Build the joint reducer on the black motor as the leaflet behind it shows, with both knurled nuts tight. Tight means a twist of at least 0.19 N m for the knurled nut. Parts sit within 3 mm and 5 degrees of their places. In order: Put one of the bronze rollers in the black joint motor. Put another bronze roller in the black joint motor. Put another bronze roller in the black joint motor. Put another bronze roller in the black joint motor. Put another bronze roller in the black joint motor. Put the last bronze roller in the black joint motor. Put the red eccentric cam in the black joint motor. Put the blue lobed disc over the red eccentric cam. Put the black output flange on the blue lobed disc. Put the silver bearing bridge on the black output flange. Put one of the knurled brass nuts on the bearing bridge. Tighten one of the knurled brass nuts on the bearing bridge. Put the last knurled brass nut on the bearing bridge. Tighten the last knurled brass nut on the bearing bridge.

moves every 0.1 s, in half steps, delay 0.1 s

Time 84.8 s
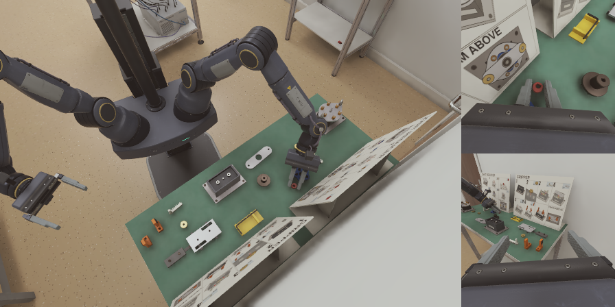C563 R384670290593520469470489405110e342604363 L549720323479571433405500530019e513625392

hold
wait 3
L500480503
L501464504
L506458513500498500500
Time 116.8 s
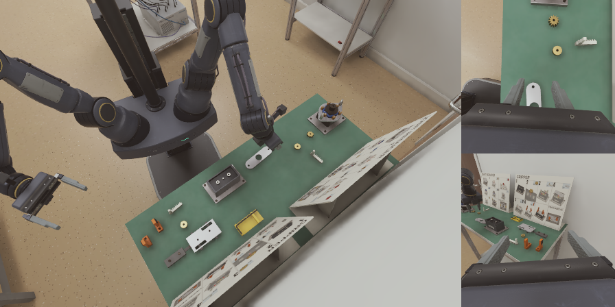C563 R384670290593520469470489405110e342604363 L530707362533591523559499419051e491605408

L442530467498486507500
L461530477
L476528486
L491516495
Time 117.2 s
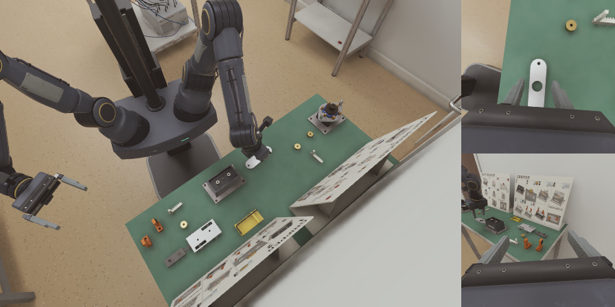C563 R383670290593520469470489405110e342604363 L520713355528593525566500425051e490607399

hold
L500500503
hold
L501502502
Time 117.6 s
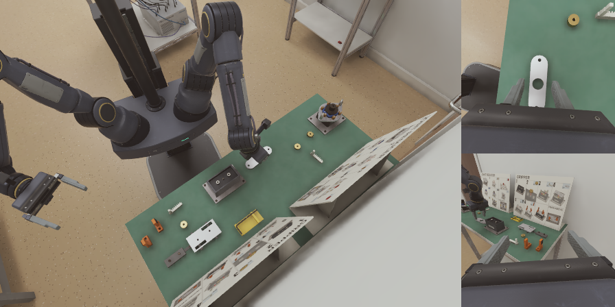C563 R383670290593520469470489405110e342604363 L519715355528593525566500425051e489608397

L503512503500498500500
L504526505
L504532505
L501528504
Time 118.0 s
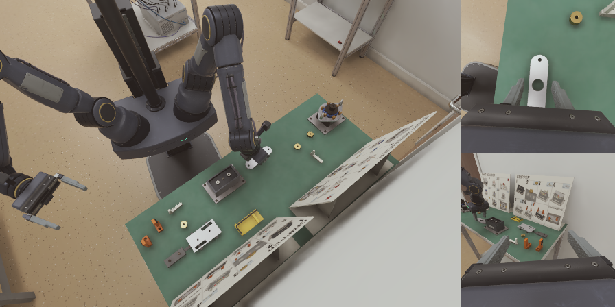C563 R383670290593520469470489405110e342604363 L519718355528593525566501425051e490609395

L500516503
L500506503
hold
L500500503499500498460
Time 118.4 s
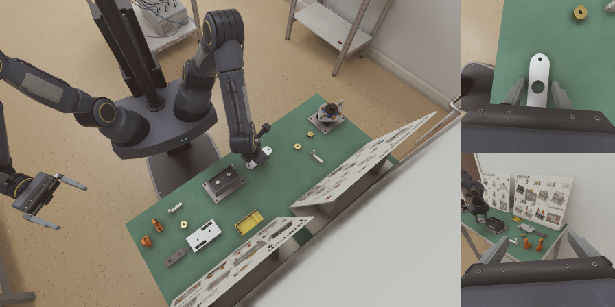C563 R383670290593520469470489405110e342604363 L520721355528593525566500425051e490610392

L498498501499500498460
L498498501500500500460
hold
L501500502500500500460
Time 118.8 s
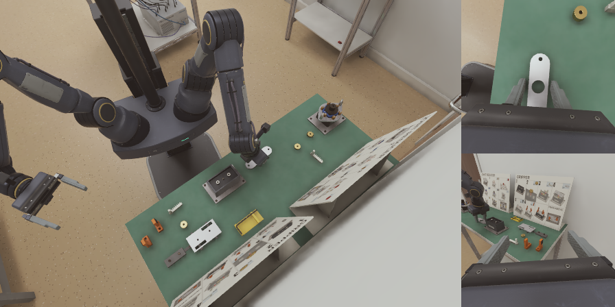C563 R383670290593520469470489405110e342604363 L519721355528593525566500425039e490610393

L501500502500500500490
L500500503500500500490
L500500503500500500490
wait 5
L501480502
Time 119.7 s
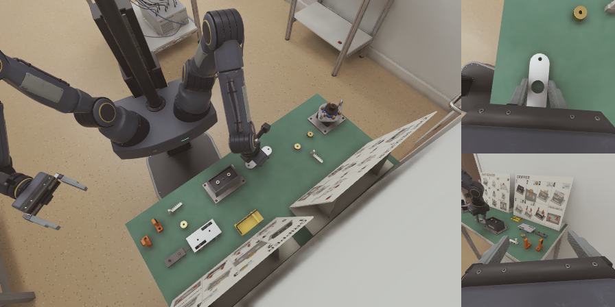C563 R383670290593520469470489405110e342604363 L519721355528593525566500425037e490610392

L504458505
L521442514
L544440529
L567444544500500500500
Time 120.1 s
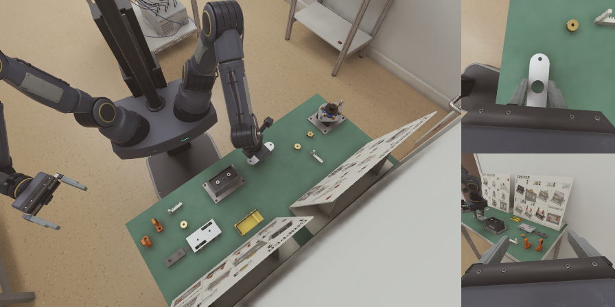C563 R383670290593520469471489405110e342604363 L522713357528593525566500425037e490608398

L583450554500502500500
L589458559
L592462559500502500500
L593464561500504500500
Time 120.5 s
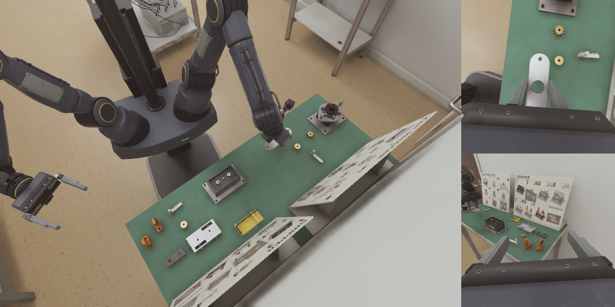C563 R384670290593520469471489405110e342604363 L539703367528593525566500424037e492605410

L592466559
L592466559500502497500
L591466558500502497500
L593466561499504498500
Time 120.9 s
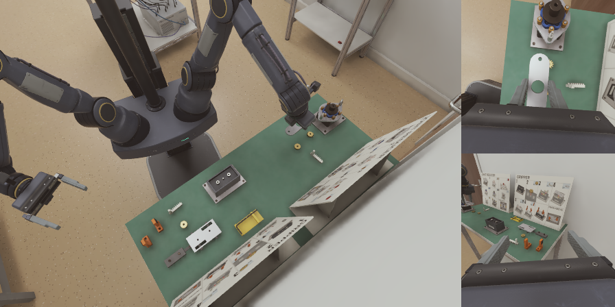C563 R384670290593520469471489405110e342604363 L559696379528593524564500423037e495605416

L593468561
L592474562500504500500
L589484559502504499500
L583498554
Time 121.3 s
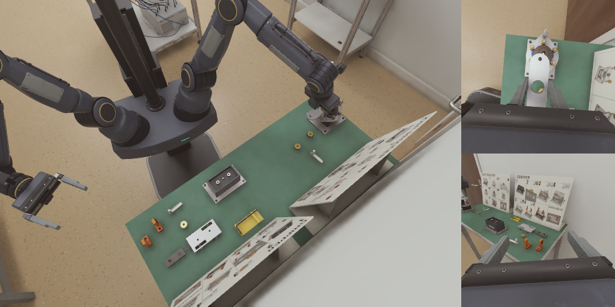C563 R384670290593520469470489405110e342604363 L578691391529593523562501421037e499607417

L567514544
L544526529
L524528517
L508518507
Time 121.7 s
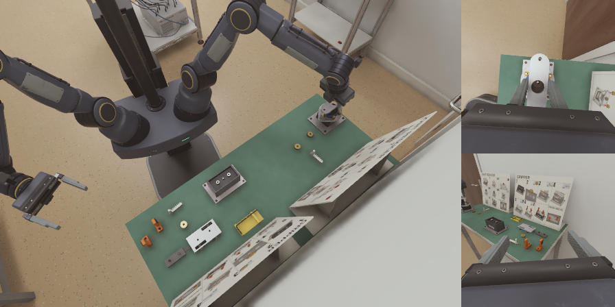C563 R384670290593520469471489405110e342604363 L591695399529593523561500421037e505611414

hold
hold
hold
L497506503
L498514504500502500500
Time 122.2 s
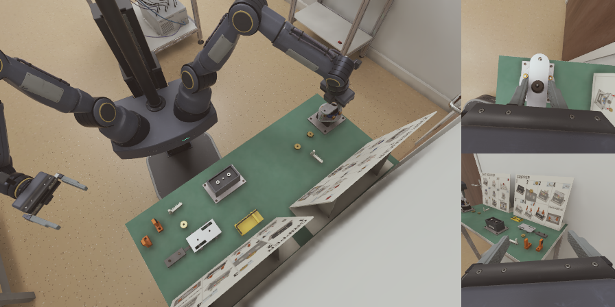C563 R384670290593520469470489405110e342604363 L591696399530593523561500421037e507612413

L500518503
L498518501
L498518501
L498518501
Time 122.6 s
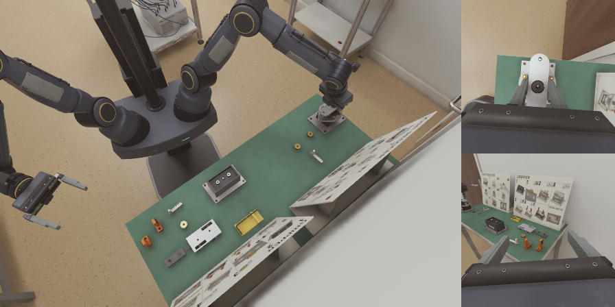C563 R384670290593520469470489405110e342604363 L591700399530593523561500421037e508613413

L498510501
hold
hold
L498500501
L498502501
